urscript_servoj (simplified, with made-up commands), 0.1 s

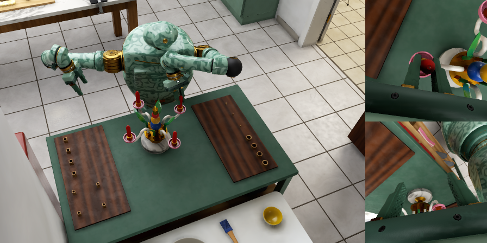R joints 119 100 -56 123 -110 151 82, 299 -392 241, 8 33 -94, -97 25 0, 70. L joints 136 19 -81 124 -133 139 77, 418 76 218, 45 21 -87, 44 -90 1, 18. Torso joints 179. Base. Camera 1566 -136 1509, -61 12 -78, 14 99 4
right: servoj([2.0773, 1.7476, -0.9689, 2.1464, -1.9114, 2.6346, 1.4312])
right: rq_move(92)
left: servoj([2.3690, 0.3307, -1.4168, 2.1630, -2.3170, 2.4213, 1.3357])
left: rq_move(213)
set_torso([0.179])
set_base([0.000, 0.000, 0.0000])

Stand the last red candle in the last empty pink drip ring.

left: servoj([2.3578, 0.3294, -1.4202, 2.1737, -2.3232, 2.4181, 1.3491])
left: rq_move(233)
